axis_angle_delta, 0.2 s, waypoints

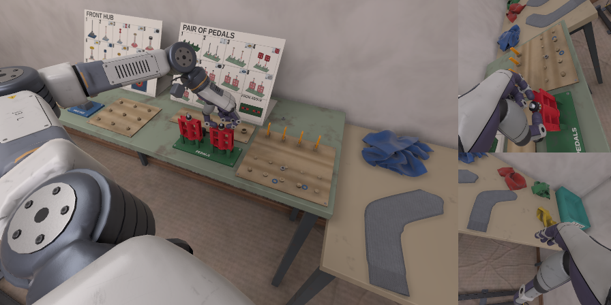R 425 -440 254, 0 0 -100, 100 0 0, 96, tips 15 -12 123, 21 106 124, 4 106 125, -13 107 122, -28 104 102. L 439 457 104, -1 1 -100, -67 74 1, 13, tips 17 -28 106, 18 -67 108, 6 -44 74, -10 -40 66, -21 -39 59. Base. Head 47 46. Camera 104 60 534, 47 51 -72, 74 -68 0

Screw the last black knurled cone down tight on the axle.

right position: 0.0 0.0 0.0; thumb: 0.0 0.0 0.0
left position: 0.0 0.0 0.1; rotation: -0.01 -0.02 1.00 24.0; thumb: 0.0 0.0 0.0; index: -0.1 -0.1 -0.1; middle: 0.0 0.0 0.0; ring: 0.0 0.0 0.0; little: 0.0 0.0 0.0
base: 0.0 0.0 0.0
